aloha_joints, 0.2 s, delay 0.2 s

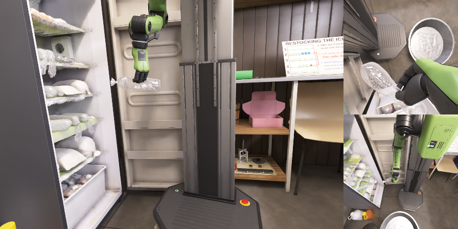R joints -46 16 121 -84 -37, 58 -291 900, -50 -60 -62, 45 44 -78, 1, tips 16 44 123, 21 60 124, 4 60 125, -13 60 120. Torso joints 913. Base. Camera 818 150 882, -92 -35 -19, -35 94 -5
[-0.804, 0.278, 2.118, -1.463, -0.647, 0.01, 0.016, 0.044, 0.123, 0.021, 0.060, 0.124, 0.004, 0.060, 0.125, -0.013, 0.060, 0.120, 0.913, 0.000, 0.000, 0.000]

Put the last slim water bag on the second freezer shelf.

[-0.845, 0.384, 2.140, -1.576, -0.921, 0.00, 0.018, 0.060, 0.116, 0.020, 0.051, 0.121, 0.004, 0.056, 0.123, -0.013, 0.060, 0.120, 0.913, 0.000, 0.000, 0.000]
